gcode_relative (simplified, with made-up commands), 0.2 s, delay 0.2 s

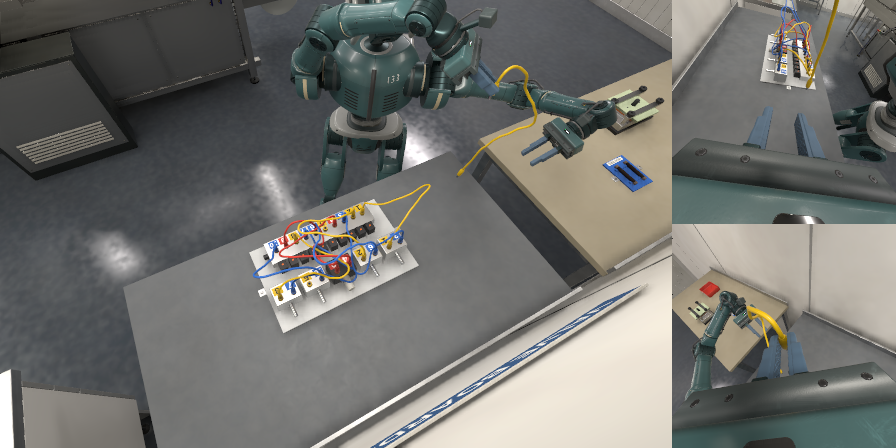R 412 242 1469, 16 81 -57, 98 -19 0, 11. L 325 482 1174, 39 -77 -50, -89 -45 0, 32. Base. Camera 1060 -34 1955, -50 -4 -87, -10 100 1

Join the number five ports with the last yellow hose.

T1 G91 G1 X0.0 Y0.0 Z0.0 A0.0 B0.0 C0.0 S0.0
T2 G91 G1 X-5.0 Y-29.2 Z-12.8 A-2.9 B-1.2 C-1.1 S32.1
